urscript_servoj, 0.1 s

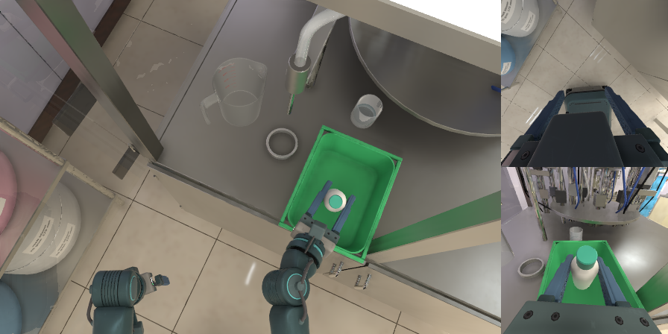R joints 16 11 11 -58 -42 -114, 590 -463 933, 56 -75 -36, -81 -59 -1, 44. L joints -19 68 68 0 -90 19, 559 -2 780, 0 0 -100, 0 -100 0, 80. Torso joints 529. Camera 480 -226 1791, 26 -10 -96, -35 -94 0
servoj([0.2733, 0.011, 0.011, -1.0150, -0.7391, -1.9882]) # right
rq_move(114) # right
servoj([-0.3251, 0.068, 0.068, 0.0000, -1.5717, 0.3254]) # left
rq_move(0) # left
set_torso([0.529])

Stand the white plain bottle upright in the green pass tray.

servoj([0.3146, 0.018, 0.018, -0.8114, -0.7851, -2.1513]) # right
rq_move(132) # right
